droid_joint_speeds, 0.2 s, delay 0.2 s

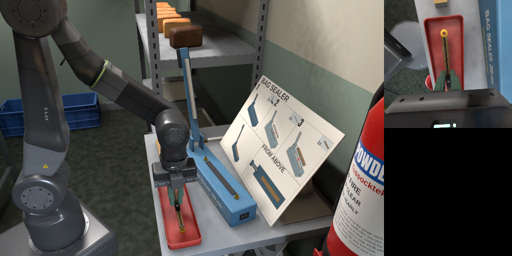R joints 36 19 111 0 50 -90, 296 -252 45, 0 0 -100, 81 -59 0, 12. Torso joints 337. Camera -104 -678 609, 64 58 -50, 67 -75 -1

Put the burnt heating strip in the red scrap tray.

[-0.01, 0.13, 0.07, 0.00, -0.19, 0.01, 1.00, 0.000]
